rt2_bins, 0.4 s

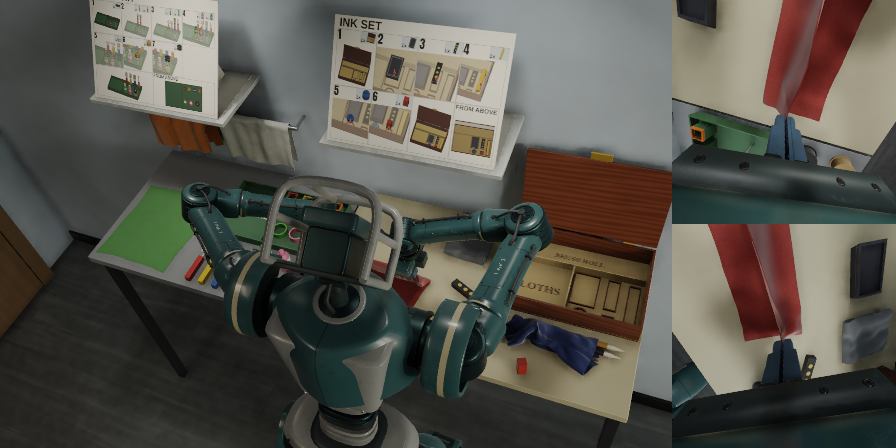R 389 3 102, 20 2 -98, 98 -4 20, 2. L 401 210 96, 20 -1 -98, -98 3 -20, 2. Base. Camera -568 -419 1512, 56 36 -75, 39 -91 -15

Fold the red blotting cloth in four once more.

0 106 131 109 127 108 124 255 110 131 111 131 108 124 255 128 128 128
